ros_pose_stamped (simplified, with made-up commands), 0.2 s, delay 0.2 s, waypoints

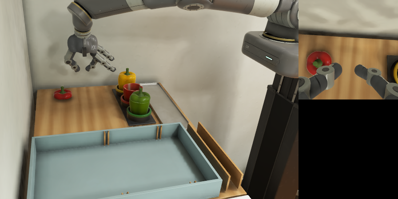R 726 -326 137, -1 -42 -91, -100 0 1, 21, tips 0 -23 176, 30 125 157, 0 21 178, -30 121 160. Camera 835 862 596, -29 -84 -45, -95 29 7
pose: {position: {x: 0.7260, y: -0.3259, z: 0.1368}, orientation: {x: 0.691, y: -0.690, z: 0.146, w: 0.156}}
gripper: {position: 0.0213}
thumb: {thumb_x: 0.0000, thumb_y: -0.0231, thumb_z: 0.1759}
index: {index_x: 0.0303, index_y: 0.1249, index_z: 0.1566}
middle: {middle_x: 0.0000, middle_y: 0.0214, middle_z: 0.1785}
ring: {ring_x: -0.0303, ring_y: 0.1213, ring_z: 0.1600}

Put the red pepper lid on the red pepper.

pose: {position: {x: 0.8014, y: -0.3317, z: 0.1059}, orientation: {x: 0.768, y: -0.593, z: 0.190, w: 0.147}}
gripper: {position: 0.0211}
thumb: {thumb_x: 0.0000, thumb_y: -0.0227, thumb_z: 0.1758}
index: {index_x: 0.0303, index_y: 0.1254, index_z: 0.1560}
middle: {middle_x: 0.0000, middle_y: 0.0209, middle_z: 0.1784}
ring: {ring_x: -0.0303, ring_y: 0.1240, ring_z: 0.1573}
